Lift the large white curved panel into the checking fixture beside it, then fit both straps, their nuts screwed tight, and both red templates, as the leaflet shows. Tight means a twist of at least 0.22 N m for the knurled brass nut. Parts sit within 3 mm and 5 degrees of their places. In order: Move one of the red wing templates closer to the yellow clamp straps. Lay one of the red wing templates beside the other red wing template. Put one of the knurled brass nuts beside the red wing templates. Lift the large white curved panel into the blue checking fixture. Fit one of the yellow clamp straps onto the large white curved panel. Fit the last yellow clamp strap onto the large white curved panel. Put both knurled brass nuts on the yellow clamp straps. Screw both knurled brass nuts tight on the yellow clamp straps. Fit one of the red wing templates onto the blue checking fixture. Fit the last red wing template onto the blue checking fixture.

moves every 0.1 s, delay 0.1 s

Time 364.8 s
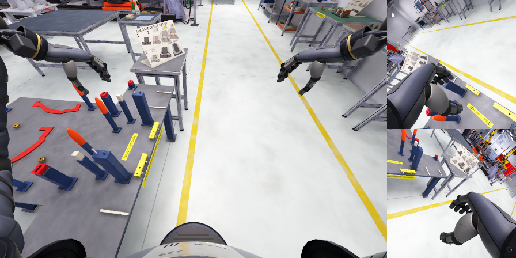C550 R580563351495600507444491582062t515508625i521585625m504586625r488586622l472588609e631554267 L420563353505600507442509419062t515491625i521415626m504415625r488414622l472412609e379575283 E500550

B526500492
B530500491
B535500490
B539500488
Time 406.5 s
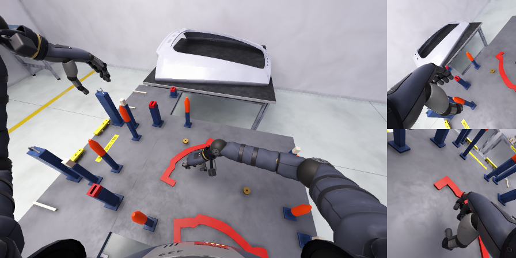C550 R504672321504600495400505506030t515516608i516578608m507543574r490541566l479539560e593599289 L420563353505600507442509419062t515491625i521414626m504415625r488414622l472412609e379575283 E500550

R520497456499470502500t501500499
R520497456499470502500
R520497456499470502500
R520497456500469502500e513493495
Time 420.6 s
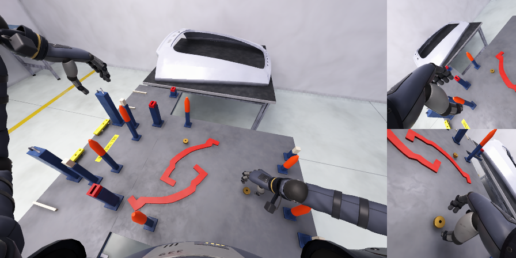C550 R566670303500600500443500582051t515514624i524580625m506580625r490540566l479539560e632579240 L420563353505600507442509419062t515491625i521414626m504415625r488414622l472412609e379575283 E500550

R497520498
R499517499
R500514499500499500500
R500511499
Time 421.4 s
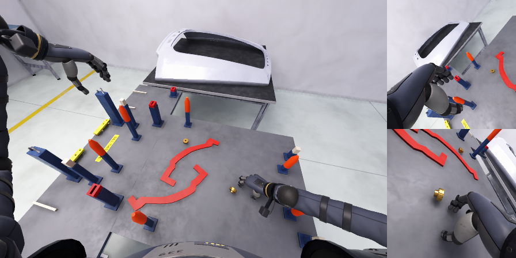C550 R565680302500600500442500582052t515514624i524580625m506580625r490540566l479539560e629586240 L420563353505600507442508419062t515491625i521414626m504415625r488414622l472412609e379575283 E500550

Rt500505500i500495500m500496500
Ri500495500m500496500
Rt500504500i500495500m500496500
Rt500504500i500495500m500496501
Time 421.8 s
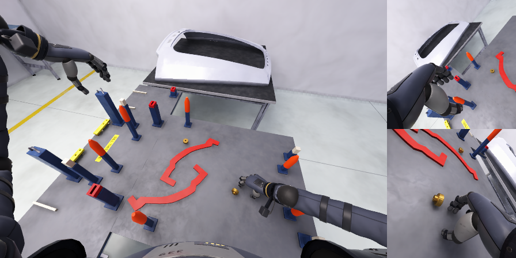C550 R565680302500600500442500582043t515518624i524575625m506576625r490540566l479539560e629586240 L420563353505600507442509419062t515491625i521414626m504415625r488414622l472412609e379575283 E500550

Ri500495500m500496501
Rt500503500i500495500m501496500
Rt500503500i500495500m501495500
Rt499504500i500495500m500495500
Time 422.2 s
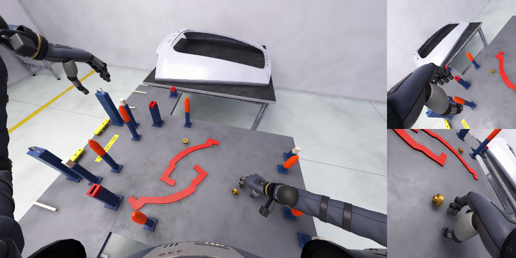C550 R565680302500600500442500582033t516522624i524569625m506571625r490540566l479539560e629586240 L420563353505600507442509419062t515491625i521414626m504415625r488414622l472412609e379575283 E500550

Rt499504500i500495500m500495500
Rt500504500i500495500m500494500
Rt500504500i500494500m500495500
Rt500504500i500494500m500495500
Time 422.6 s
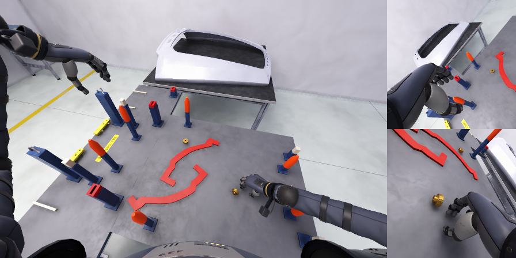C550 R565680302500600500442500582022t515526624i524562626m507565626r490540566l479539560e629586240 L420563353505600507442509419062t515491625i521414626m504415625r488414622l472412609e379575283 E500550

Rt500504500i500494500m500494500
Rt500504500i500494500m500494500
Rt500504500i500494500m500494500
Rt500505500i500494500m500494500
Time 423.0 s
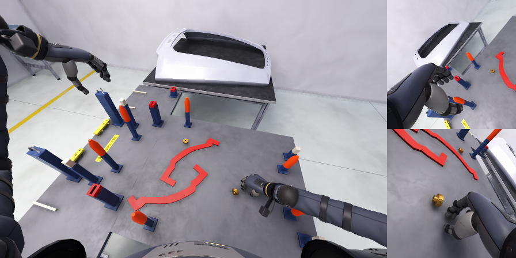C550 R565680302500600500442500582011t515531624i524555626m506558626r490540566l479539560e629586240 L420563353505600507442509419062t515491625i521414626m504415625r488414622l472412609e379575283 E500550

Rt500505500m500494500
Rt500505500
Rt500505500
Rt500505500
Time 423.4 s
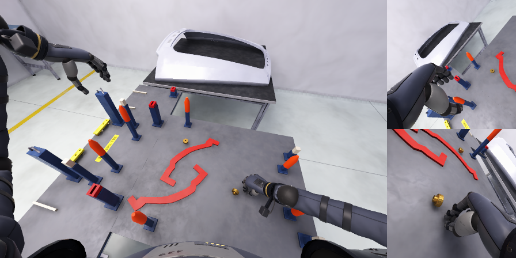C550 R565680302500600500442500582000t515537624i524550626m506551626r490540566l479539560e629586240 L420563353505600507442509419062t515491625i521414626m504415625r488414622l472412609e379575283 E500550

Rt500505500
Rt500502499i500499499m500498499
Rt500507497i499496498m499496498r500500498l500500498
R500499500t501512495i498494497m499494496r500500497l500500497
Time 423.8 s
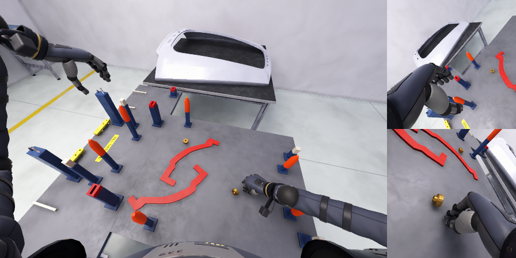C550 R565680302500600500442500582000t515540624i524550625m507551625r490540566l479539560e629586240 L420563353505600507442509419062t515491625i521414626m504415625r488414622l472412609e379575283 E500550

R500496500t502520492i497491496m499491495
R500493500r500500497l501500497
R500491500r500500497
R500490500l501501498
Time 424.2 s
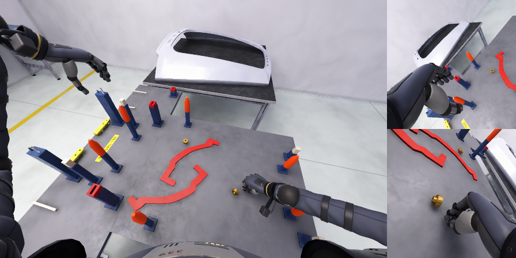C550 R565678302500600500442500582000t515544623i524549625m506549624r490540562l479539556e630584240 L420563353505600507442509419062t515491625i521414626m504415625r488414622l472412609e379575283 E500550

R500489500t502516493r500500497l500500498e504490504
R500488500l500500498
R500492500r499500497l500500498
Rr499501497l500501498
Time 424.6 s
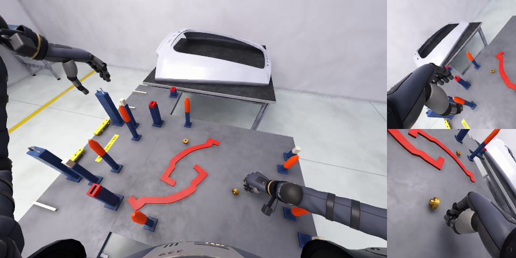C550 R565673302500600500442500582000t515544623i524549625m506549624r491540559l479540554e632580241 L420563353505600507442508419062t515491625i521414626m504415625r488414622l472412609e379575283 E500550

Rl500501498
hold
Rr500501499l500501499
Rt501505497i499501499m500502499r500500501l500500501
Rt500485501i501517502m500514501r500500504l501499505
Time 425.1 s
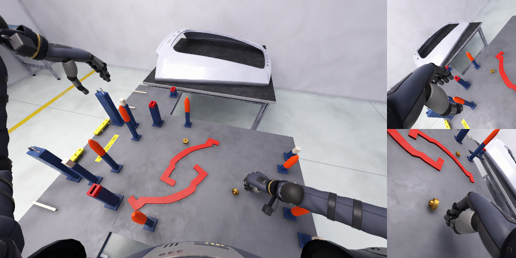C550 R565673302500600500442500582000t515544623i524550625m506550624r490541557l478541552e632580241 L420563353505600507442509419062t515491625i521414626m504415625r488414622l472412609e379575283 E500550

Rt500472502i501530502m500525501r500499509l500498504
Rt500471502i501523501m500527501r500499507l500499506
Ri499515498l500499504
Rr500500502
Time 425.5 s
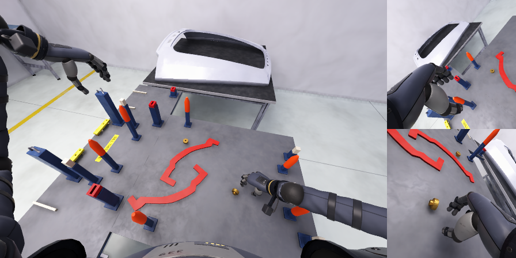C550 R565673302500600500442500582046t515516625i524577626m506578625r490540565l478539558e632580241 L420563353505600507442509419062t515491625i521414626m504415625r488414622l472412609e379575283 E500550

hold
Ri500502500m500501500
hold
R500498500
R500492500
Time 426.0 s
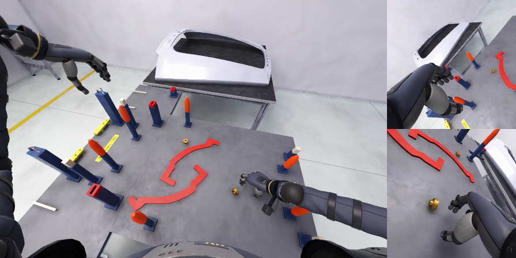C550 R565673302500600500442500582052t515513624i524580625m506580625r490540566l478539559e632580241 L420563353505600507442509419062t515491625i521414626m504415625r488414622l472412609e379575283 E500550

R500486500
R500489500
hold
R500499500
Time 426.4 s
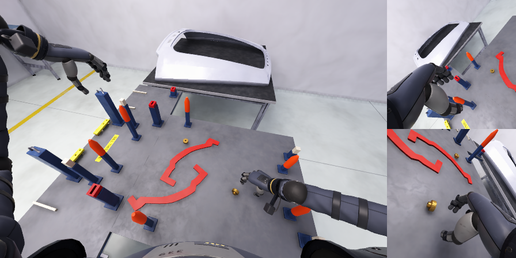C550 R565669302500600500442500582052t515513624i524580625m506580625r490540566l478539559e633577241 L420563353505600507442509419062t515491625i521414626m504415625r488414622l472412609e379575283 E500550

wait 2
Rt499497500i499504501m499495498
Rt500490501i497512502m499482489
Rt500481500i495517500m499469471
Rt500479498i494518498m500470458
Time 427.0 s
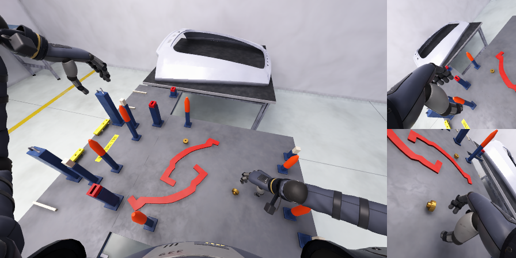C550 R565669302500600500442500582057t515507625i522589627m505567618r490540566l478539559e633577241 L420563353505600507442509419062t515491625i521414626m504415625r488414622l472412609e379575283 E500550

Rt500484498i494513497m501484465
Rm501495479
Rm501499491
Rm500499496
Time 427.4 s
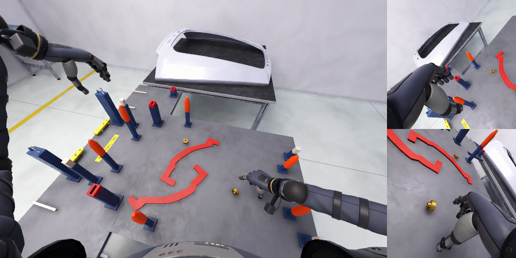C550 R565669302500600500442500582072t515488623i515605624m506544577r490540566l478539559e633577241 L420563353505600507442509419062t515491625i521414626m504415625r488414622l472412609e379575283 E500550

R499501500499500501500t500506501i500496501
R497502501495498504500
R496503503491495507500t500505501i500496501
R495503505490495508500t500503501i500497501
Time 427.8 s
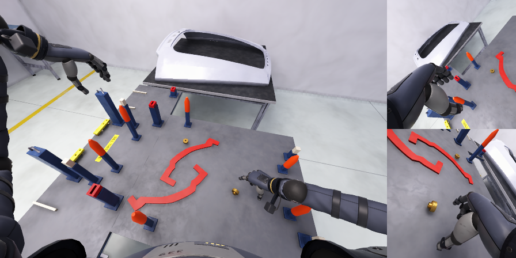C550 R564669302496600495440502580065t515493624i515601625m506543574r490540566l478539559e633576245 L420563353505600507442509419062t515491625i521414626m504415625r488414622l472412609e379575283 E500550

R495503505490495509500t500506500i500493500
R495503504490495509500i500494500
R496502505491495509500
R494503504490495509500t500503500i500497500
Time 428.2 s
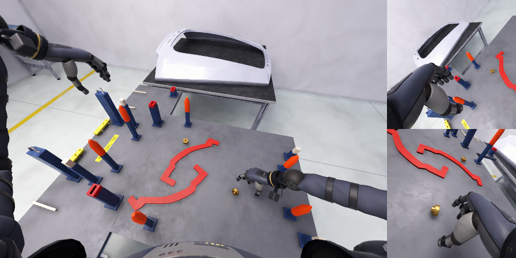C550 R562671304484597480434505575055t515499624i515594625m506543574r490540566l478539559e631576252 L420563353505600507442509419062t515491625i521414626m504415625r488414622l472412609e379575283 E500550

R493505505488494512500t500504500i500497500e490521508
R491506506485492516500t500510500i500491500e485531507
R489506506484492519500t500502500i500498500
R489505507485493519500t500508500i500492500m500500499r500500499
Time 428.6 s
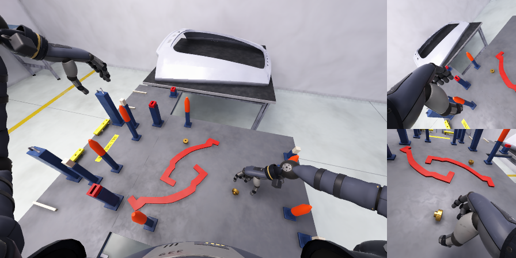C550 R558673305469586459426504567045t515506624i515588625m506543574r490540566l478539559e625587257 L420563353505600507442509419062t515491625i521414626m504415625r488414622l472412609e379575283 E500550

R493503504491495512500t500505500m501500500r500501500
R497501501497498504500t500505500i500495500r500501500
Rt500504500i500496500m500500501r500500501
Rt500507500i500492500m500500499r500500499
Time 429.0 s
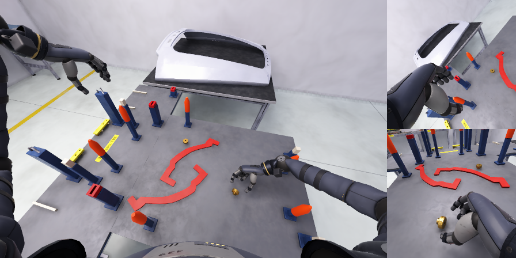C550 R555673306459575448421500562037t515511624i515583625m507543574r490541566l478539559e621593260 L420563353505600507442508419062t515491625i521414626m504415625r488414622l472412609e379575283 E500550

Rt500501500i500498500m499500500r500499500
Rt500505500i500495500
R498503498t500498500i500503500
R496507494
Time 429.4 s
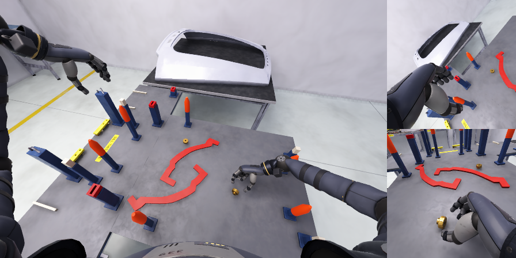C550 R555674306460576448422500562030t515515624i515577625m506543574r490540566l478539559e621593260 L420563353505600507442508419062t515491625i521414626m504415625r488414622l472412609e379575283 E500550

R495510492
R495510493500499500500t500499500
R495509494
R495509494
